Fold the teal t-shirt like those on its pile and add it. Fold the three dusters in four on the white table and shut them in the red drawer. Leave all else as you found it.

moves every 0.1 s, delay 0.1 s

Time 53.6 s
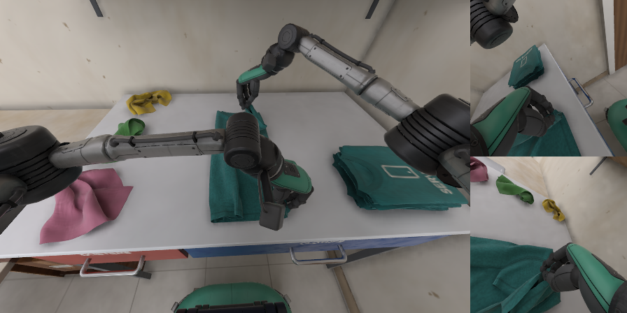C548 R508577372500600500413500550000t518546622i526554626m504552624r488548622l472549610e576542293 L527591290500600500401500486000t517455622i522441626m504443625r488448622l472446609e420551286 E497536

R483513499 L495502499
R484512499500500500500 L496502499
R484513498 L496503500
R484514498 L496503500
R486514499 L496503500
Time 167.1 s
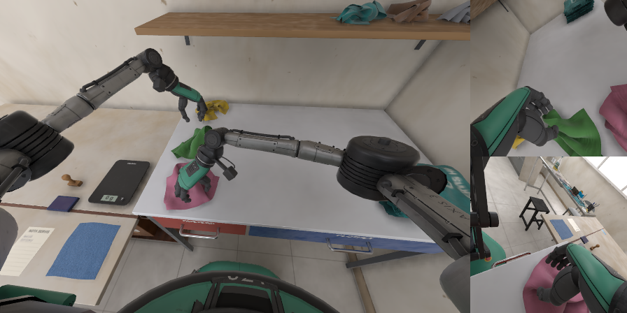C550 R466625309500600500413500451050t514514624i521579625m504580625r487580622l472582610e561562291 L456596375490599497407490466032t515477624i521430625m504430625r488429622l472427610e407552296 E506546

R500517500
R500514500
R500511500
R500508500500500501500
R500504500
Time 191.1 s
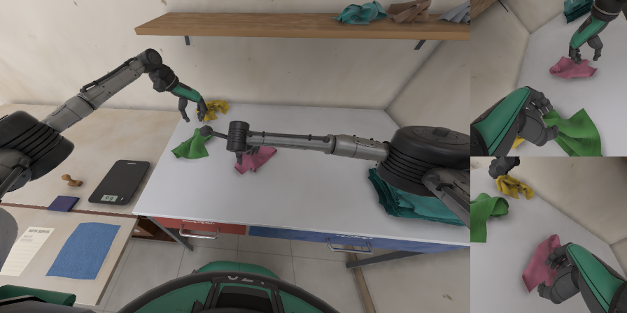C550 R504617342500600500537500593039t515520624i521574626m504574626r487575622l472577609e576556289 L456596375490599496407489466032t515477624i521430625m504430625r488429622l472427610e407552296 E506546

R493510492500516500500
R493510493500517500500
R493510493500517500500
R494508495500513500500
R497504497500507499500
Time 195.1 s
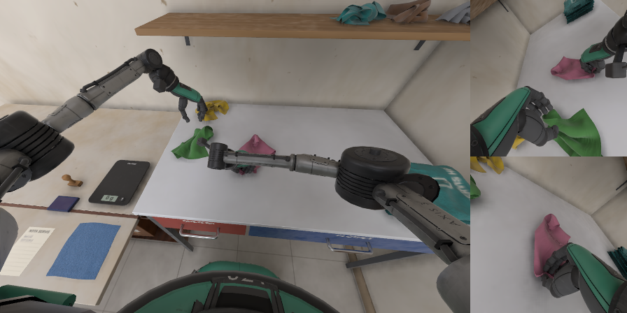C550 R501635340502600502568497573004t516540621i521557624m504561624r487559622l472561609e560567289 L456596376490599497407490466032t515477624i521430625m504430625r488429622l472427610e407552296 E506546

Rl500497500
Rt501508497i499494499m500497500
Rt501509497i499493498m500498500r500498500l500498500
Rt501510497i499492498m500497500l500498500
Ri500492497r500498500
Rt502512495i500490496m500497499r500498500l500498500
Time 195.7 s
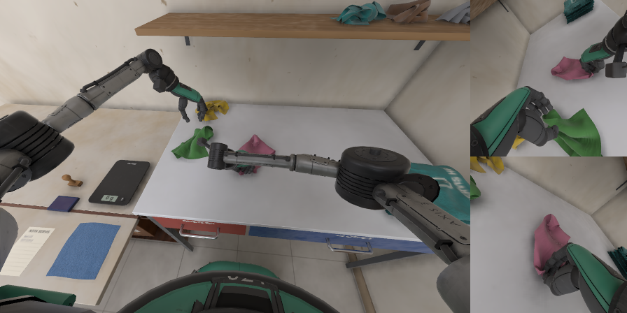C550 R501634340502600502568497573000t515543621i521556624m504556623r487555622l472557609e560567289 L456596376490599497407490466032t515477624i521430625m504430625r488429622l472427610e407552296 E506546

Rm500497499r500497500l500498500
Rt503513494i499488496m500497499l500498500
Rt503515493i498488496m500496499
Rt504516492i498488495
Rt505516492i499487494m501495498l500499500
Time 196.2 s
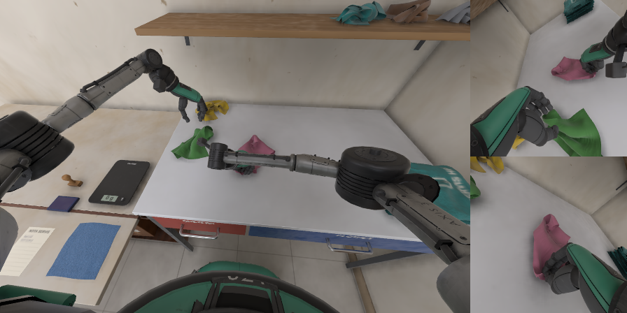C550 R501634340502600502568497573000t514548620i521553624m504554623r487552622l472554609e560567289 L456596376490599497407490466032t515477624i521430625m504430625r488429622l472427610e407552296 E506546

Rt505516492i500486494m501494498r500499500l500498500
hold
Rt504516492
Rr500499500
Rt504517492m500494498
Rl500499500
R500498500t501493505i498499502m500498502r500497499l500497500
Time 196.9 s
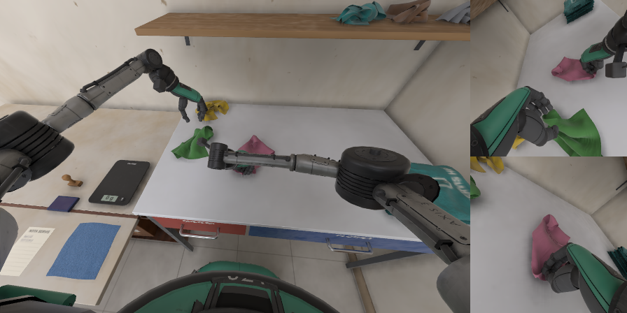C550 R501634340502600502568497573000t514550620i523551624m504553624r487550622l472552609e560567289 L456596376490599497407490466032t515477624i521430625m504430625r488429622l472427610e407552296 E506546

R500493499t501494504m500497501
R501488499t501496503i498496500m500496500
R501485499t501502501i499494498m500494499r500499500
R501484499
R500487500t501504500i499496499m500498499
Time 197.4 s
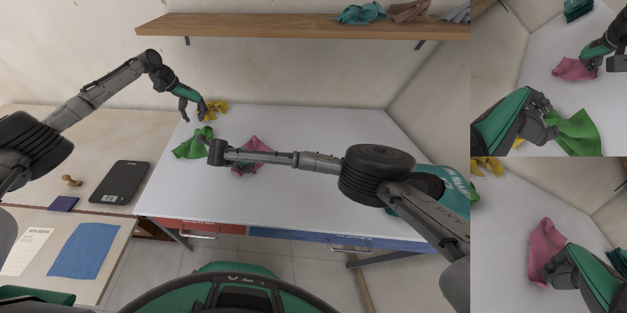C550 R502630340502600502568498573000t514544625i522551626m504550626r487547621l472549609e562566289 L456596375490599497407490466032t515477624i521430625m504430625r488429622l472427610e407552295 E506546

R499492500t503513494i498489496m501495497
Rt501499499i499498499m500500498r500504500l500502500
Rm500500499l500504500
Rt502501499i499499499m500499499
Rt502508498i499497499m500498499l500502500
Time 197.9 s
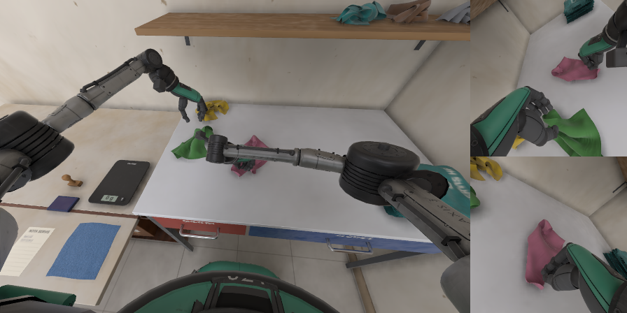C550 R502627340502600502568498573000t513542624i521549625m504551626r487551621l473552609e562564289 L456596375490599497407490466032t515477624i521430625m504430625r488429622l472427610e407552296 E506546

Rt502505498i500499499
Rt502502499i500501500m500499499
hold
Ri500501500
Rt502503499
hold
hold
Rt501503499
Ri501501500
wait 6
Ri500502500
hold
hold
hold
hold
Rt501502499i501502500
hold
hold
Rt501503499
R500499499t500502499i501504501
R499498498500499500500t500498500i501506501m500502500r500502500l500503500
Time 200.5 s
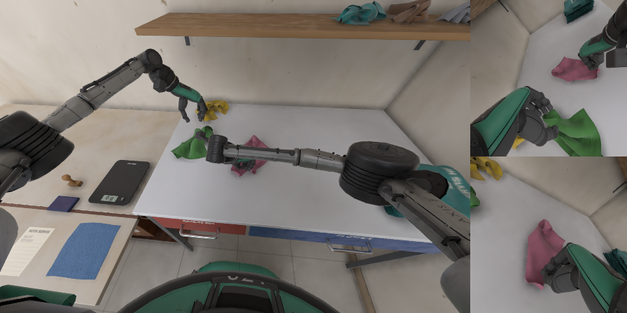C550 R502627340502600502568498573000t513542623i522549625m504551625r487551621l473553609e562564290 L456596375490599497407490466032t515477624i521430625m504430625r488429622l472427610e407552296 E506546

R499498497t500494500i501509501m500505500r500505500l500505500
R499498497500499501500t500490500i501511501m500507500r500508500l500505500
R499498496499499501500t501494501i500506500r500505500l500504500
R499499496t501493501i499507499m500507501r500507500l500507500
R499499497499499500500t501497500i499506499r500504500
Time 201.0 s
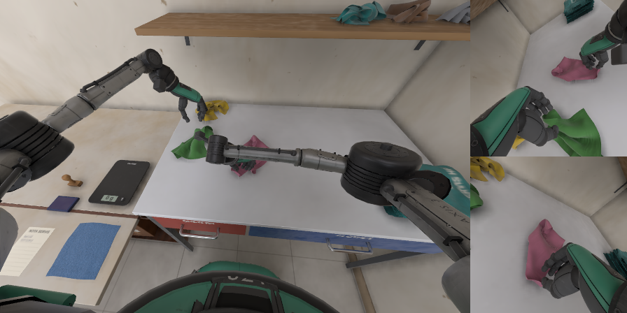C550 R501626338501600501567499574008t513534624i523557626m504557625r487558621l473559609e563564289 L456596375490599497407490466032t515477624i521430625m504430625r488429622l472427610e407552296 E506546

R499499498500498500500t501495500i499508500m500506500r500506500l500507500
R499499498t501497500i499505500
R499500497500499500500t501495501i499505500m500505500r500505500l500505500
R499500497499499500500t500496500i500504500m500504500r500504500l500504500
Rt500496500i500504500m500505500r500505500l500505500
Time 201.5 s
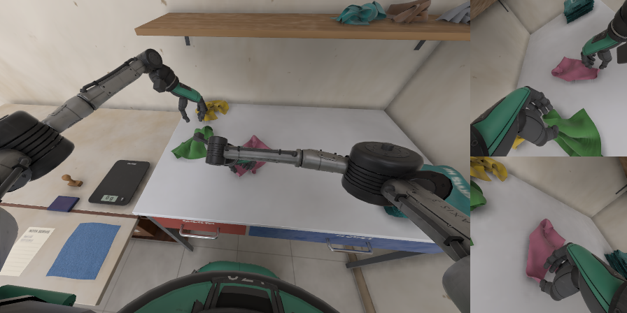C550 R500626337501600501566499575023t515527624i521566626m504566625r487566621l473568609e563564289 L456596375490599497407490466032t515477624i521430625m504430625r488429622l472427610e407552296 E506546

R499500499499499501500
R499501498
R499503498
R499506499
R499508499
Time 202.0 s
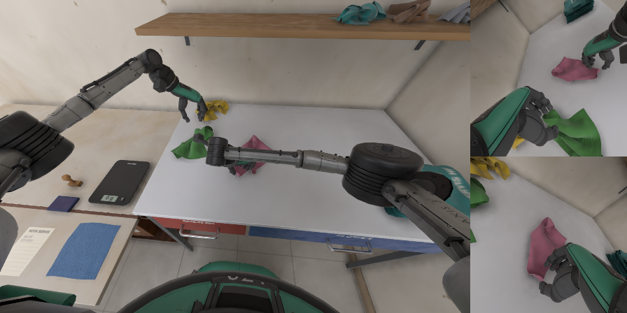C550 R500627336500600499565501576030t514525624i521569626m504570625r487570621l473572609e564565289 L456596375490599497407490466032t515477624i521430625m504430625r488429622l472427610e407552296 E506546

R500510499
R500511499
R499512499
R499510499
R500506500
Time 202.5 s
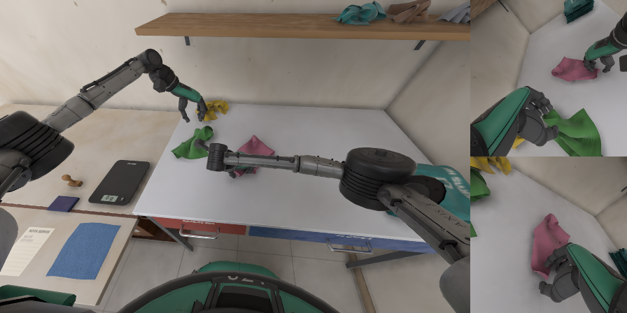C550 R500633336500600499565501576030t514524624i521569626m504570625r487570621l473572609e563567288 L456596375490599497407489466032t515477624i521430625m504430625r488429622l472427610e407552296 E506546

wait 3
Rt501502500i500498500m500499500r500498500l500498500
R500500499t501506499i500495499m500498499r500497500l500497500
R500501499t500501500i500498500m500499500
Rt500505499i500497499m500498500
Rt500499501i500500501
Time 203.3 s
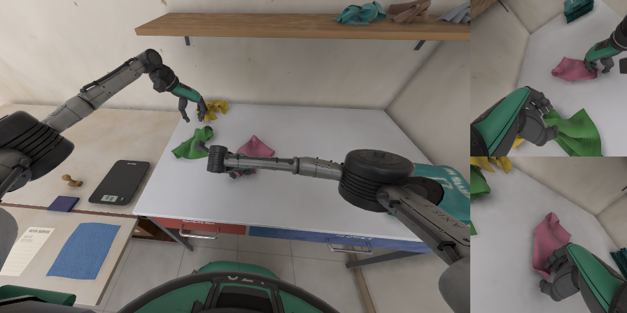C550 R500634336500600500565501576024t515528624i521566625m504568625r487568621l473570609e562568288 L456596375490599497407490466032t515477624i521430625m504430625r488429622l472427610e407552296 E506546

Rt500502500i500498500m501500500r500495500l500495500
Rt501507499i499495499m500498500r500494500l500494500
Rt500499500i500499500m500499500r500497500l500497500
Rt500502500i500498500r500497500l500497500
Rt499498501m500498500r500501500l500501500
Rm500499500r500498500l500498500
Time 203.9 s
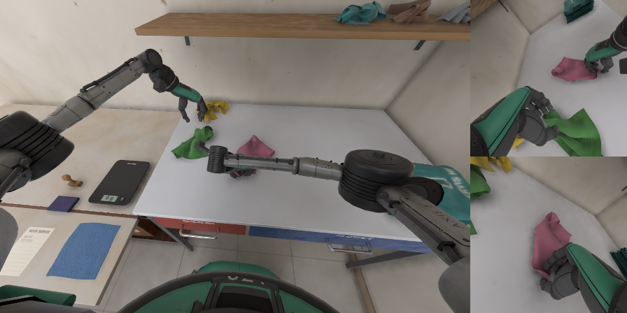C550 R500634336500600500565500576018t515531624i521563625m504566625r487562621l473564609e562568288 L456596375490599497407490466032t515477624i521430625m504430625r488429622l472427610e407552296 E506546

Rt501508498i500495499m500497499r500497500l500497500
Rt501500500i500501500m500500501r501500500l500501500
Rt500504499i500498500m500499500r500497500l500498500
Rt499498501i500501500m500499500r500501500l500501500
Rr500498500l500498500
Rt500505499i500497499m500498499r500498500l500497500
Rt500501500i500499500m500496500r500501500l500500499
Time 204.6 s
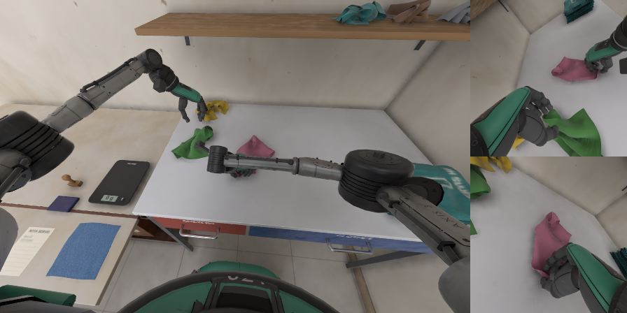C550 R500634336500600500565501576013t515533624i521560625m504563625r487560621l473562609e562568288 L456596375490599497407490466032t515477624i521430625m504430625r488429622l472427610e407552296 E506546

Rt500503499m500499500r500499500l500498500
Rt500498501i500501501m500500501r500502500l500502500
Rt500500501r500498500l500499500
Rt501505499i500498500m500498500r500497500l500498500
Rt500499500i499500500m500499500r500499500l500499500
Rt500504499i500497499m500498499r500497500l500497500
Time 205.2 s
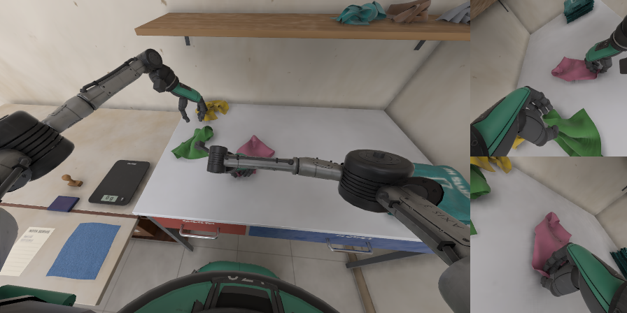C550 R500634336500600500565501576009t515536624i521559625m504561625r487558622l473560609e562568288 L456596376490599497407490466032t515477624i521430625m504430625r488429622l472427610e407552296 E506546

Rt499499501i500499500m500498500r500501500l500501500
Rt500501500m500499500r500497500l500497500
Rt501508498i500496499m500498500
Rt502516494i500491497m500495498r500496500l500496500
Rt502515494
Rt502516493i499490496m500495498
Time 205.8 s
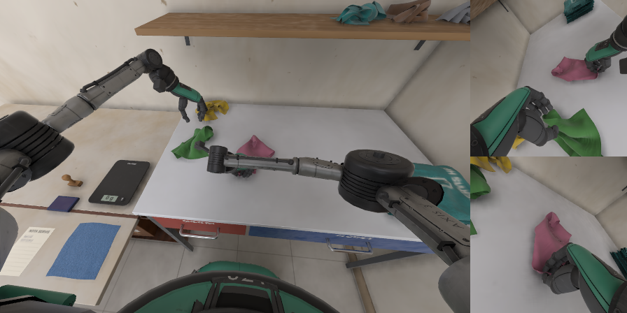C550 R500634336500600500565501576000t516543622i521556625m504556624r487554622l472556609e562568288 L456596375490599497407490466032t515477624i521430625m504430625r488429622l472427610e407552296 E506546

Rt503521489i499486494m500495498
Rt503522489
Ri499485494r500499500l500499500
hold
Rm501496499
Rr500499500l500499500
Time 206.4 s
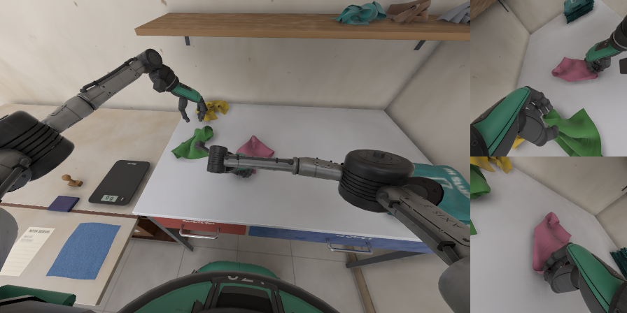C550 R500634336500600500565500576000t516548620i523556625m504553623r487552622l473554609e562568288 L456596376490599497407490466032t515477624i521430625m504430625r488429622l472427610e407552296 E506546

hold
Rt503519490
Ri497484493
hold
Rm500495498
hold
Ri496484494
R500496499l500499500
R500491499r500499500
R501488500t503519490i496484493
R501487500e502492503
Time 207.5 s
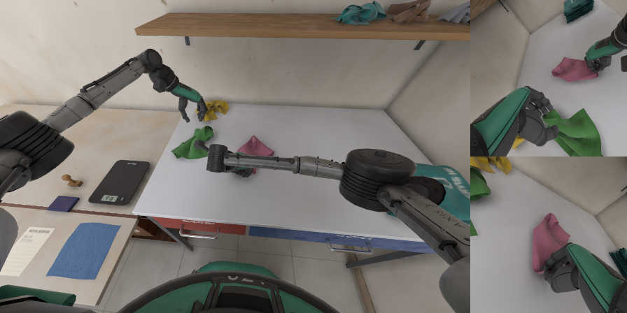C550 R500632335500600500565501576000t515548620i523555625m504553624r487551622l472553609e563568288 L456596375490599497407490466032t515477624i521430625m504430625r488429622l472427610e407552296 E506546

R501487500i497483493
R500487500
R501488500
R501488500t504519490
R500491500
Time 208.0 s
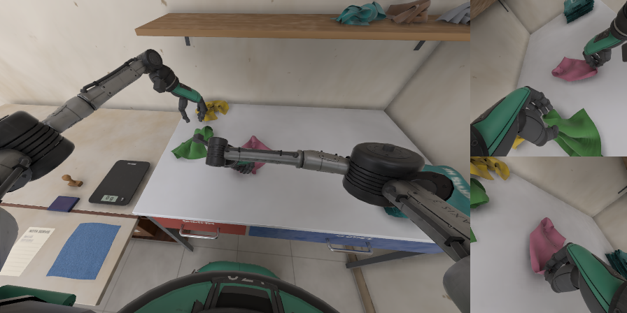C550 R500626336500600500565501576000t514549620i520556626m504553624r487550622l473552609e564565289 L456596376490599497407490466032t515477624i521430625m504430625r488429622l472427610e407552296 E506546

hold
Rl500499500
hold
hold
R502490500500497500500
R503480500501495500500
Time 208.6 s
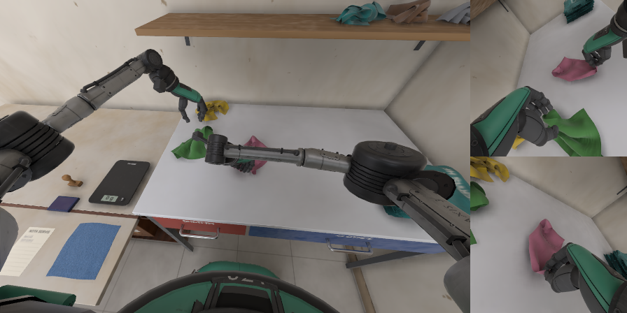C550 R500624336500600499565501576000t514549620i520556626m504553624r487550622l473551609e564564289 L456596376490599497407490466032t515477624i521430625m504430625r488429622l472427610e407552296 E506546

R505474501501494500500
R505475501500494500500
R506474501499493500500e512485503
R506474501500493500500e513484502
R506475501500493500500e513485501
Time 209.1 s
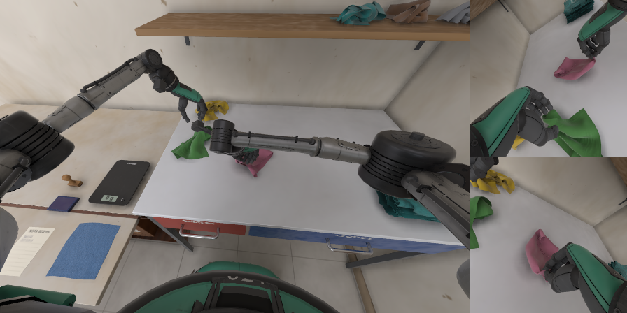C550 R502611336500600500556500583000t514549620i520555626m504553624r487550622l473551609e570559290 L456596375490599497407490466032t515477624i521430625m504430625r488429622l472427610e407552296 E506546

R507475501500493500500
R508475502500494500500
R508475502500494500500
R508475502500493500500
R508475502500492500500
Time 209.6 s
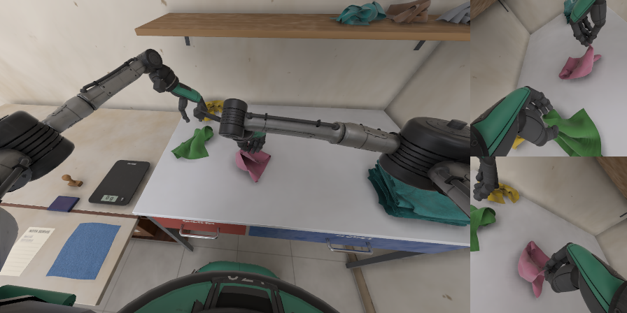C550 R506599337500600500546500589000t514549620i520555626m504553624r487550622l473551609e576552290 L456596376490599497407490466032t515477624i521430625m504430625r488429622l472427610e407552296 E506546

R510476502500491499500
R511476502500491500500
R511476502500491500500e516486495
R512475502500492500500e515485495
R513476503500492500500
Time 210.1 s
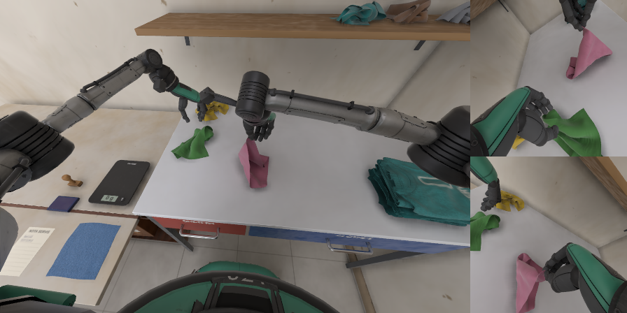C550 R511587338500600500532500595000t514549620i520555625m504553624r487550622l473551609e584546288 L456596376490599497407490466032t515477624i521430625m504430625r488429622l472427610e407552296 E506546

R514477503500492500500
R514476503500491500500
R515476503500491500500
R516476503500491500500
R517477504500492500500m501494498
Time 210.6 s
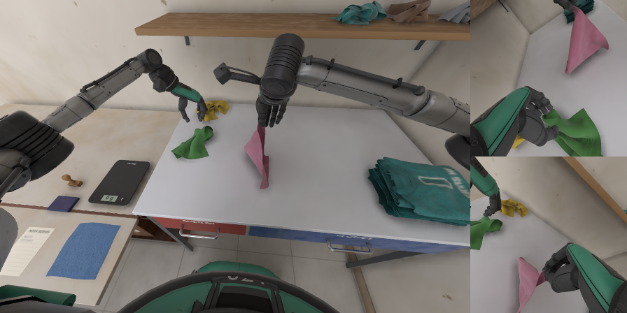C550 R518576340500600500518500598000t514549620i520555625m504553624r487550622l473551609e592541284 L456596375490599497407490466032t515477624i521430625m504430625r488429622l472427610e407552296 E506546

R517476504500492500500
R518477504500492500500r500499500
R518477504500491500500
R518478504500492500500e513490489
R512485502500495500500
